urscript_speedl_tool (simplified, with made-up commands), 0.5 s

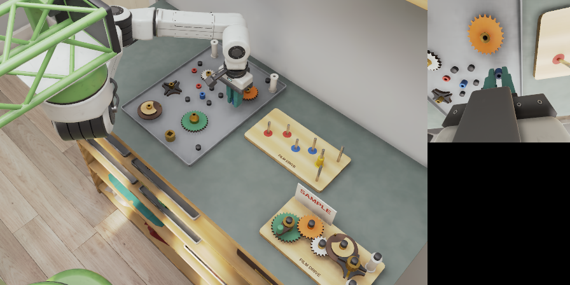R 48 1046 950, 0 100 0, 71 0 -70, 16. Base. Camera 1916, -1 80 60, 100 2 0

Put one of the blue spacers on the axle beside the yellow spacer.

speedl(in_tool([0.025, 0.198, -0.077, 0.00, 0.00, 0.00]), a=5)
rq_move(255)
set_base([0.000, 0.000, 0.000])
